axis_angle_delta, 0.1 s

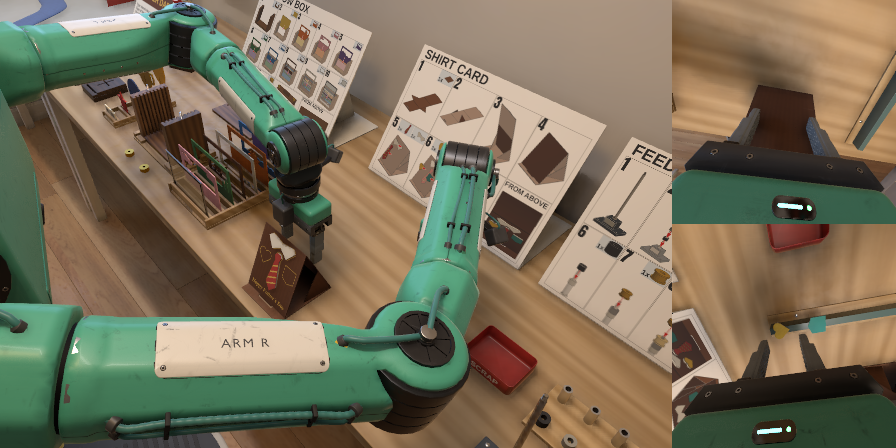R 713 -97 77, 0 0 -100, -97 -25 -1, 44. L 504 42 91, 0 1 -100, 27 -96 -1, 70. Base. Camera 266 -572 751, 33 65 -68, 90 -44 1

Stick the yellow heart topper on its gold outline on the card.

right position: 0.1 -0.1 -0.7; rotation: -0.38 -0.82 -0.43 0.4
left position: 0.0 0.0 0.0
